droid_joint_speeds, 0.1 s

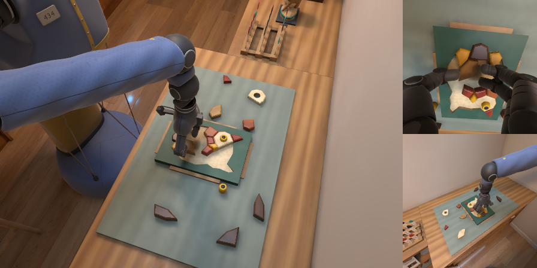R joints 112 32 -115 114 -71 11 68, 690 -127 55, 0 0 -100, -20 98 0, 37, tips 0 -31 159, 15 29 160, -15 29 160. Torso joints 611. Base. Camera 980 -578 893, -26 49 -83, 88 47 0

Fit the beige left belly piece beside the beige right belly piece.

[0.09, -0.23, -0.07, -0.06, 0.09, 0.07, -0.89, 0.76, 0.000, 0.000, 0.000, 0.000, 0.000, 0.000, 0.000, 0.000, 0.000, -0.003, 0.000, 0.000, 0.00]
